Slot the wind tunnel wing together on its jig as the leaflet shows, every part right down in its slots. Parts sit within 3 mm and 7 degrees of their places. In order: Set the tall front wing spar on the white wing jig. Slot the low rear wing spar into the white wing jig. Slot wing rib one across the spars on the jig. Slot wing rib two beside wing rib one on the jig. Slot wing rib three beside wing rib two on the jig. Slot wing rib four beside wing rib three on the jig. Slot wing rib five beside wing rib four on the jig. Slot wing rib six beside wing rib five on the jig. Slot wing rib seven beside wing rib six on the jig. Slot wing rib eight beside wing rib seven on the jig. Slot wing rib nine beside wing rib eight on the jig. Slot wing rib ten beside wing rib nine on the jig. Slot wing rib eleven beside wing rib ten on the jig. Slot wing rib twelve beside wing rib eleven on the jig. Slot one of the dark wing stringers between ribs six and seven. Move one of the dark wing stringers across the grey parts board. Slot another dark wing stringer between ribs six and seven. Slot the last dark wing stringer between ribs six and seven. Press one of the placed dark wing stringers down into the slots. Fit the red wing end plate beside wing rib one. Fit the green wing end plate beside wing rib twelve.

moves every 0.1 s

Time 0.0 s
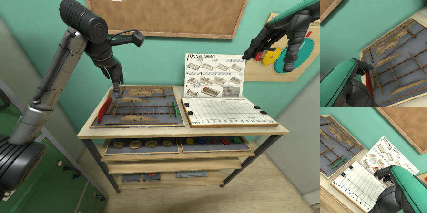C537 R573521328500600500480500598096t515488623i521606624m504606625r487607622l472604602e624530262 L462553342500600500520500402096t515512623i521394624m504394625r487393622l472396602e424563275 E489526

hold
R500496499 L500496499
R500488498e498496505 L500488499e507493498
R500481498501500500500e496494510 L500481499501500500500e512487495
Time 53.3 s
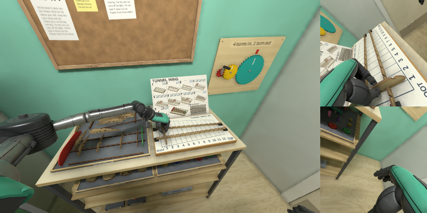C535 R623650264500600500525500597096t515488623i521606624m504606625r487607622l472604602e621543180 L503619355508600504404509472000t515462624i516447626m506455565r490458558l478459552e409560300 E515530

L500495501498500500500
L500495501498500500500
L500497500498500499500
L499498499
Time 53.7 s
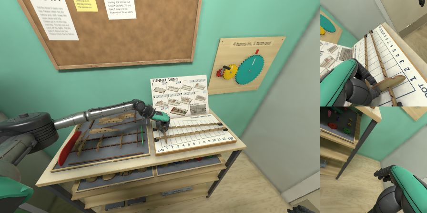C535 R623650264500600500525500597096t515488623i521606624m504606625r487607622l472604602e621543180 L503618355509600501404509472000t515462624i516447626m506455565r490458558l478459552e410560300 E515530

L499501499501500500500
L500503498503501501500
L500505498
L500505499501500500500
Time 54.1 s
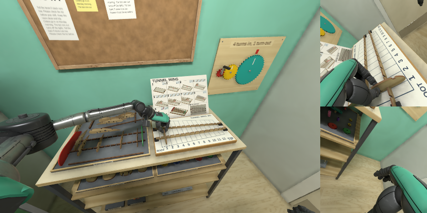C535 R623650264500600500525500597096t515488623i521606624m504606625r487607622l472604602e621543180 L503619355508600503404509473000t515462624i516447626m506455565r490458558l478459552e409560300 E515530

L500505500
L500505500
hold
hold
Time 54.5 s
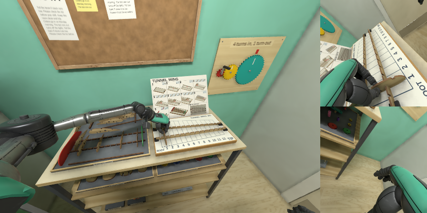C535 R623650264500600500525500597096t515488623i521606624m504606625r487607622l472604602e621543180 L503621355509600503404509473000t515462624i516447626m506455565r490458558l478459552e409561300 E515530

hold
Lt501496499i501505499
Lt500499500i500501500
Lt500501500i500499500
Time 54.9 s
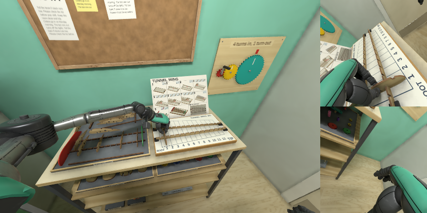C535 R623650264500600500525500597096t515488623i521606624m504606625r487607622l472604602e621543180 L503621355509600503404509473000t515462624i516446626m506455565r490458558l478459552e409561300 E515530

Lt500502500
Lt500502500i500498500
Lt500503500i499497500
L500500500t500504500i499496500
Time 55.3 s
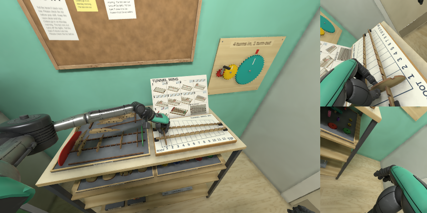C535 R623650264500600500525500597096t515488623i521606624m504606625r487607622l472604602e621543180 L503621355509600503404509473000t515465624i516444626m506455565r490458558l478459552e409561300 E515530

Lt500502500i499495499m500501503r500501502l500501502
Lm500501505r500503503l500500503
Li500497500m500499504r500501506l500501503
Lm500499504l501503504
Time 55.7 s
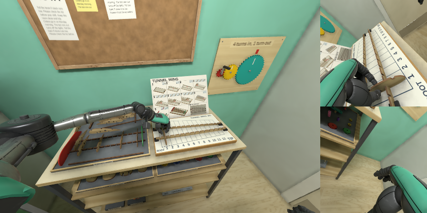C535 R623650264500600500525500597096t515488623i521606624m504606625r487607622l472604602e621543180 L503621355509600503404509473004t515466624i516440625m506455569r490460562l478460555e409561300 E515530

Lm500500502l501502504
Lm500500502r500500502
Lm500500502r500500502
L500497500l500500501
L500487500l500500501
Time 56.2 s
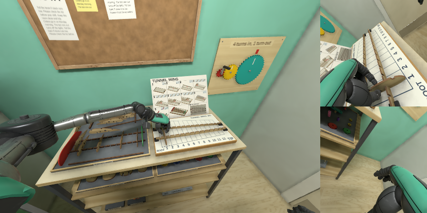C535 R623650264500600500525500597096t515488623i521606624m504606625r487607622l472604602e621543180 L503621355509600503404509473004t515466624i516439626m506455572r490459565l479461558e409561300 E515530

L496477501501499500500m500501501
L487470504501495500500
L476472508500490500500m500501501
L465482513499485500500
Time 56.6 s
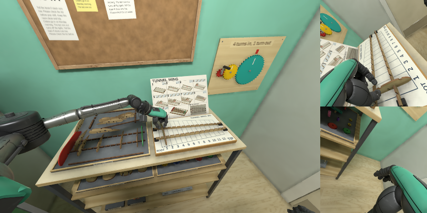C535 R623651264500600500525500597096t515488623i521606624m504606625r487607622l472604602e621543180 L498610356508600505406510466004t515466624i516439626m506456573r490459566l478461559e405557298 E515530

L458495515499482500500m500500501
L455500516500481500500e477490482
L455500516500481500500e479490482
L456499516500481499500e481491482
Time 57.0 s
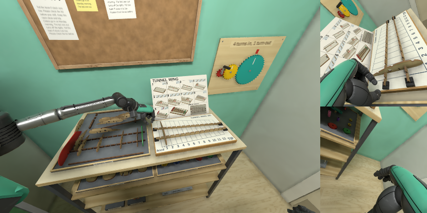C535 R623650264500600500525500597096t515488623i521606624m504606625r487607622l472604602e621543180 L480608362507600507419510443004t515466624i516439626m506456574r490459566l478461559e396553290 E515530

L455500516500481499500
L455500516500481500500
L455501516500481500500
L456500516500481500500
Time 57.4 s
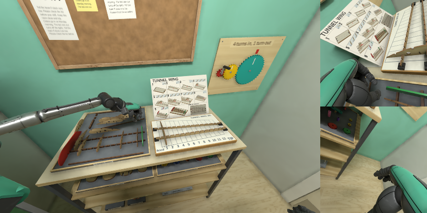C535 R623650264500600500525500597096t515488623i521606624m504606625r487607622l472604602e621543180 L462609369506599508437510423004t515466624i516439626m506456574r490459566l478461559e389551283 E515530

L455500516500481500500
L456500516500481500500
L456500516500481500500
L456500516500481500500
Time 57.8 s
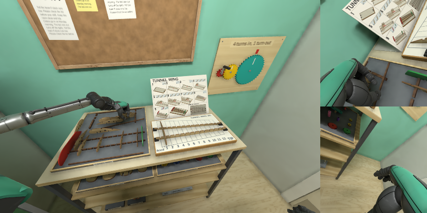C535 R623650264500600500525500597096t515488623i521606624m504606625r487607622l472604602e621543180 L445609374505599509457510410004t515466624i516439626m506456574r490459566l478461559e386549279 E515530

L456500516500481500500
L455500516500481501500
L455499516500481501500
L456499516501481500500
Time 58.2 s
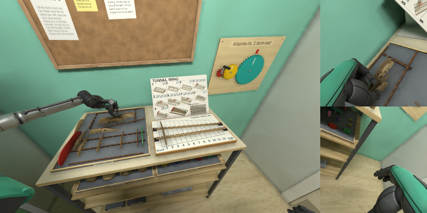C535 R623650264500600500525500597096t515488623i521606624m504606625r487607622l472604602e621543180 L424609381501599510487510401004t515466624i516439626m506456574r490459566l478461559e385549277 E515530

L456500516501481500500
L456500516500481500500
L458502516500482500500e504500506
L463511514500484500500e506501509
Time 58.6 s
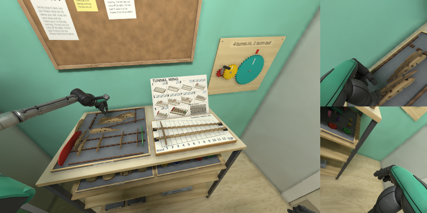C535 R623650264500600500525500597096t515488623i521606624m504606625r487607622l472604602e621543180 L406609388500599510513510401004t515466624i516439626m506456574r490459566l478461559e386549278 E515530

L471518511500487500500
L484522506
L494520502501498501500
L499512500
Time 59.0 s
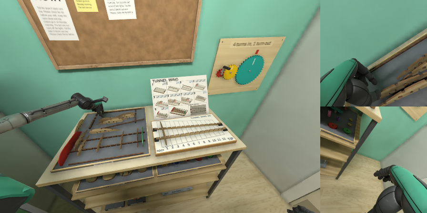C535 R623651264500600500525500597096t515488623i521606624m504606625r487607622l472604602e621543180 L398617391498599510525510404004t515466624i516439626m506456574r490459566l478461559e388552281 E515530

hold
hold
L499504499499500501500
L497509499
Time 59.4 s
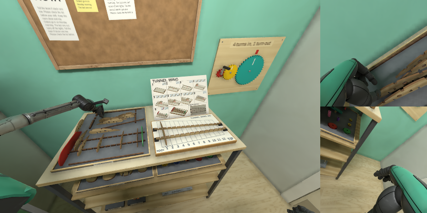C535 R623651264500600500525500597096t515488623i521606624m504606625r487607622l472604602e621543180 L397619391497599510525510404004t515466624i516439626m506456574r490459566l478461559e388552282 E515530

L497513499499500501500
L499513499
L501510500
L500507500
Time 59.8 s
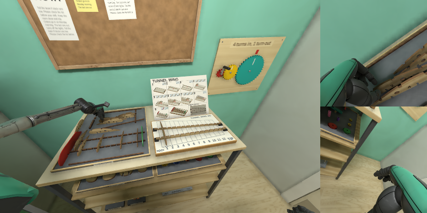C535 R623651264500600500525500597096t515488623i521606624m504606625r487607622l472604602e621543180 L397624390497600509524510404004t515466624i516439626m506456574r490459566l478461559e389553282 E515530

hold
hold
hold
Lt500496500i500506500
hold
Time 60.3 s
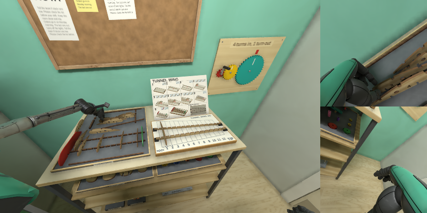C535 R623651264500600500525500597096t515488623i521606624m504606625r487607622l472604602e621543180 L397625390497600509524510404001t515465624i516442626m506456574r490459566l478461559e389554283 E515530

Lt500496500i500506500
Lt500496500i501506499
hold
Lt501500500i500503499
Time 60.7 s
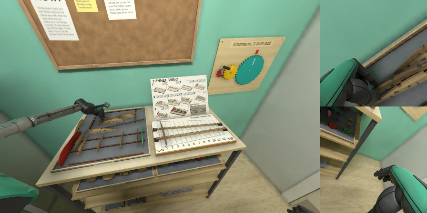C535 R623651264500600500525500597096t515488623i521606624m504606625r487607622l472604602e621543180 L397624390497600509524510404000t515462625i516446626m506456574r490459566l478461559e389554283 E515530

Lt501495498i501506498m500500498r500500499l501499499
Lt501493497i501508497m500500497r500500497l501499497
Lm500500497
Li501507498m500500497r500500497
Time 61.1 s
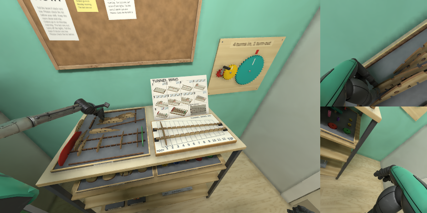C535 R623651264500600500525500597096t515488623i521606624m504606625r487607622l472604602e621543180 L397624390497600509525510404000t515462624i516447625m506456571r490459563l479460556e389554283 E515530

Lm500500497r500500497l500500498
Lm500500497l500500498
hold
L500496500m500500497r500499497l500499498
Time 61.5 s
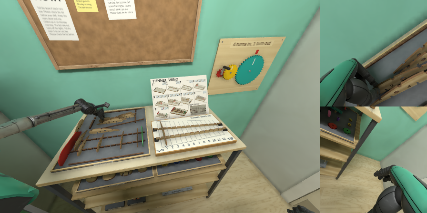C535 R623651264500600500525500597096t515488623i521606624m504606625r487607622l472604602e621543180 L397624390497600509524510404000t515462624i516447626m506456568r490459560l479460554e389554283 E515530

L500488500
L500477500
L500469499m500499498r500499498l500499499
L501464500
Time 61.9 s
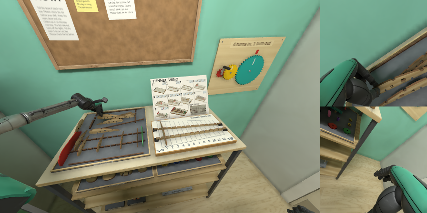C535 R623651264500600500525500597096t515488623i521606624m504606625r487607622l472604602e621543180 L397615390497599510525510404000t515462624i516447626m506456565r490458558l478459552e388551281 E515530

L500464500
L500469500
L500477500
L500485500
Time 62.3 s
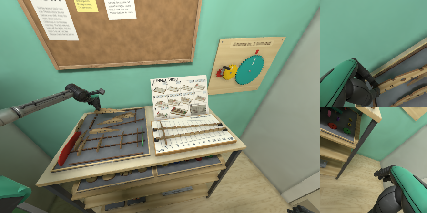C535 R623651264500600500525500597096t515488623i521606624m504606625r487607622l472604602e621543180 L397603390497599510525510404000t515462624i516447626m506455565r490458557l478459552e387549280 E515530

hold
hold
hold
hold
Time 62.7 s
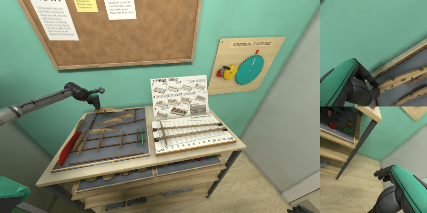C535 R623651264500600500525500597096t515488623i521606624m504606625r487607622l472604602e621543180 L397602390497599509524510404000t515462624i516447626m506455565r490458557l478459552e387548279 E515530

L506493497500497500500
L514488492500494500500
L527488485500490500500
L537494480500485500500
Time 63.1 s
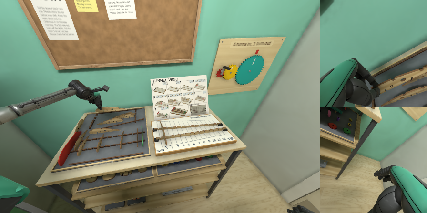C535 R623651264500600500525500597096t515488623i521606624m504606625r487607622l472604602e621543180 L405599386496599509535510407000t515462624i516447626m506455565r490458557l478459552e386548279 E515530

L544498476500482501500
L547500475500481501500e508501512
L548500474500481501500
L548499474500481501500
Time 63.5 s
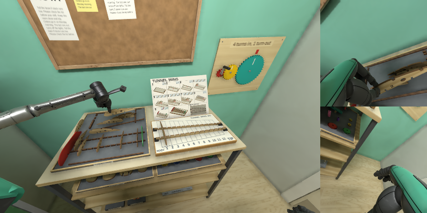C535 R623651264500600500525500597096t515488623i521606624m504606625r487607622l472604602e621543180 L423599376492599509558512419000t515462624i516447626m506455565r490458557l478459552e389548283 E515530

L548500474499481501500
L549500475499481500500
L549501477499481500500
L549501478499481501500e538508532
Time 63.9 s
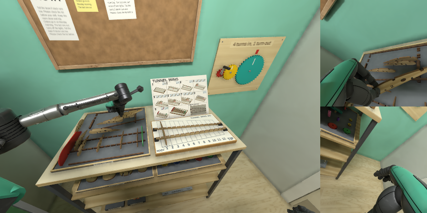C535 R623651264500600500525500597096t515488623i521606624m504606625r487607622l472604602e621543180 L443599366490599507577512438000t515462624i516447626m506455565r490458557l478459552e398552293 E515530

L548501480499481501500e541505531
L548500482499482501500e542487530
L548501483498482501500e548466530
L547498485499481501500e554455527
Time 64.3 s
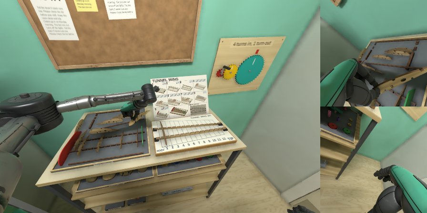C535 R623651264500600500525500597096t515488623i521606624m504606625r487607622l472604602e621543180 L463599359488599503591512460000t515462624i516447626m506455565r490458557l478459552e416547306 E515530

L547498486499480501500e558460521
L547498487499480501500e560471515
L548499489499481500500e559480509
L548499490500481500500e560486504
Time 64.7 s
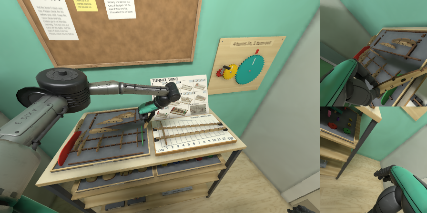C535 R623650264500600500525500597096t515488623i521606624m504606625r487607622l472604602e621543180 L480599355486599499598513483000t515462624i516447626m506455565r490458557l478459552e439534313 E515530

L548499490500481500500e562489499
L548499490499482500500e562493494
L548501490499482500500e563499489
L546504490500482500500e564504484
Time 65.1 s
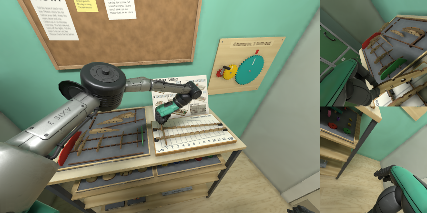C535 R623651264500600500525500597096t515488623i521606624m504606625r487607622l472604602e621543180 L502599350486599494598515513000t515462624i516447626m506455565r490458557l478459552e465532311 E515530

L537514493500485500500e552516483
L525527496500490499500
L512533497
L504525500
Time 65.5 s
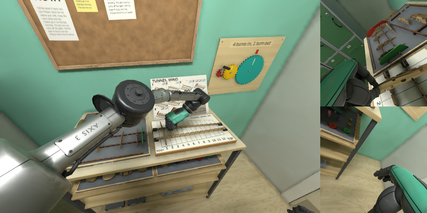C535 R623651264500600500525500597096t515488623i521606624m504606625r487607622l472604602e621543180 L511609349487599492596515525000t515462624i516447626m506455565r490458557l478459552e482541306 E515530

L500514501
L499505500
hold
hold
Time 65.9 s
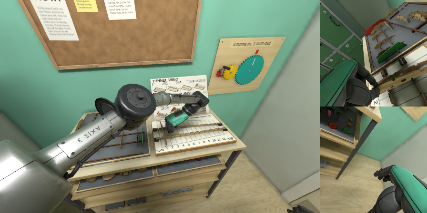C535 R623651264500600500525500597096t515488623i521606624m504606625r487607622l472604602e621543180 L511612349487599492596514525000t515462624i516447626m506455565r490458557l478459552e483543305 E515530

hold
L500501500500499500500
L500503499500499501500
L500505499
L501505499
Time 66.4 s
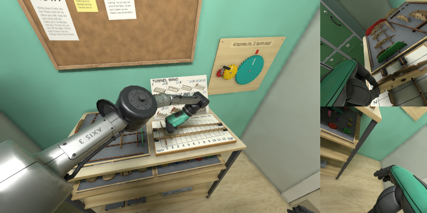C535 R623651264500600500525500597096t515488623i521606624m504606625r487607622l472604602e621543180 L511613349486599492595515525000t515462624i516447626m506455565r490458557l478459552e484545305 E515530

L500505499
L500505499
L499505499501499500500e498506502
L500505499502500500500e496506503
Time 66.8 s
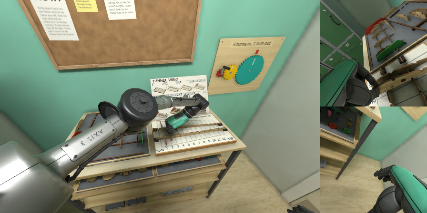C535 R623651264500600500525500597096t515488623i521606624m504606625r487607622l472604602e621543180 L512615348486599493595515526000t515462624i516447626m506455565r490458557l478459552e484546305 E515530

L500506498504500501500e495504503
L501506497505500501500e495502502
L500505497505500501500e495502503
L500505498504500501500
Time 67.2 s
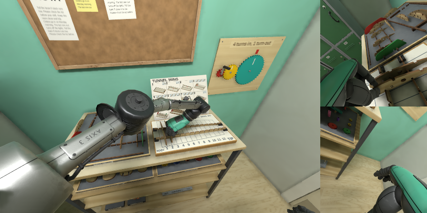C535 R623651264500600500525500597096t515488623i521606624m504606625r487607622l472604602e621543180 L512617348485599499595515527000t515462624i516447626m506455565r490458557l478459552e482548306 E515530

L500506499503500500500
L500505500
L500505500e499507500
L500505500e499509499
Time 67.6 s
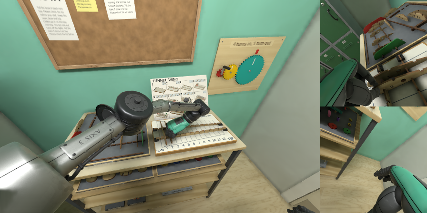C535 R623651264500600500525500597096t515488623i521606624m504606625r487607622l472604602e621543180 L512620347485599501595514527000t515462624i516447626m506455565r490458557l478459552e481549306 E515530

Le499506500
hold
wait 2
Lt501496499i501504498
Lt500499500i500501500
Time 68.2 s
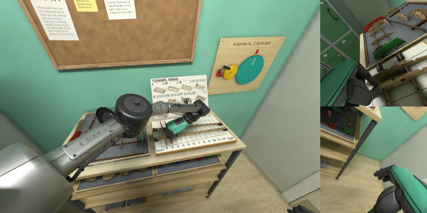C535 R623651264500600500525500597096t515488623i521606624m504606625r487607622l472604602e621543180 L512620347485599501595514527000t515462624i516447626m506455565r490458557l478459552e481551306 E515530

Lt500501500i500499500
Lt500502500i500499500
Lt500503500i500498500
Lt500503500i499497500
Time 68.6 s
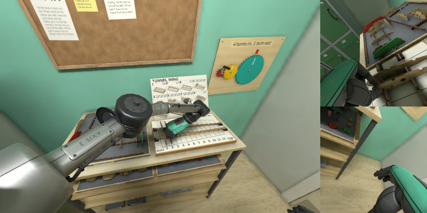C535 R623651264500600500525500597096t515488623i521606624m504606625r487607622l472604602e621543180 L512620347485599501595514527000t515464624i516445626m506455565r490458557l478459552e481551306 E515530

Lt500503500i499496500
Li499495499m500500502r500501504l500501502
Lt500501500m500501507l501503503
Lr500501503l500501503
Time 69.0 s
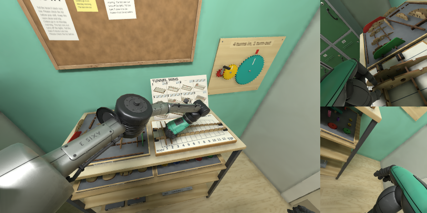C535 R623651264500600500525500597096t515488623i521606624m504606625r487607622l472604602e621543180 L512620347485599501595514527004t515467624i516441625m507455567r490459560l478460554e481551306 E515530

Lm500499504r500502504
Lm500500502l500500502
L501500500m500500502r500501503
Lr500500502
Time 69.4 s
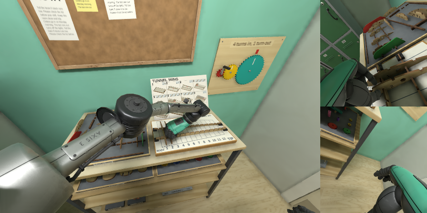C535 R623650264500600500525500597096t515488623i521606624m504606625r487607622l472604602e621543180 L512620347485599501595514527004t515467624i516440625m507456572r490461564l478461556e481551306 E515530

L501497500l500500502
L500491500m500500501r500499502
L500484500
L499479500l501500501e497481503
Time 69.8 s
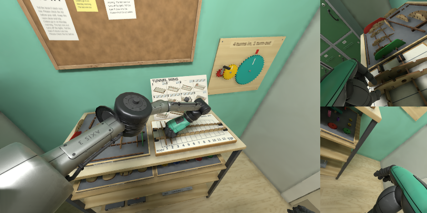C535 R623651264500600500525500597096t515488623i521606624m504606625r487607622l472604602e621543180 L512617347485599501595514527004t515467624i516440625m507456574r490460566l478461558e480549306 E515530

L499478500l501500501e499480503
L500481499e499482501
L500487499e501489501
L500493500
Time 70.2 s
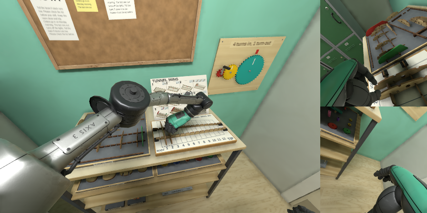C535 R623651264500600500525500597096t515488623i521606624m504606625r487607622l472604602e621543180 L512610347485599501595514527004t515467624i516440625m507456574r490460566l479461559e480542307 E515530

L500498500
hold
hold
B501497500
